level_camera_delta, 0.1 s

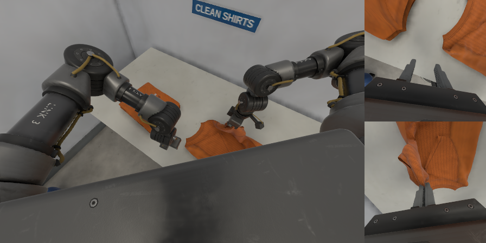R 244 575 296, -2 100 9, -56 7 -83, 3. L -62 623 212, 2 98 18, 91 6 -41, 48. Base. Head -12 62. Camera 765, 0 88 47, 100 0 0

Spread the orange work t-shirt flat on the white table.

R477528473505493501497 L500500500 B500500500
